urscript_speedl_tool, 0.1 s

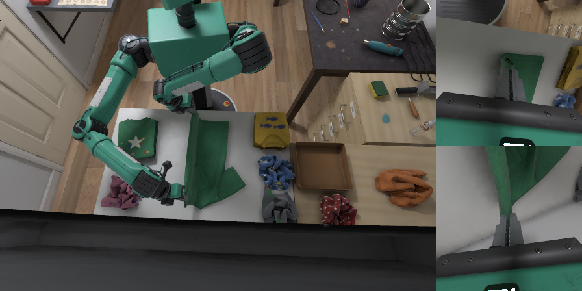R -147 861 117, 44 89 -10, 90 -44 2, 3. L -131 858 516, 43 90 10, 90 -42 -9, 3. Base. Camera 970, -1 93 37, 100 1 0

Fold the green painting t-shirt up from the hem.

speedl(in_tool([0.017, -0.099, 0.039, 0.11, 0.07, 0.02]), a=5) # right
rq_move(252) # right
speedl(in_tool([-0.002, -0.107, 0.045, 0.00, 0.00, 0.00]), a=5) # left
rq_move(252) # left
set_base([0.000, 0.000, 0.00])
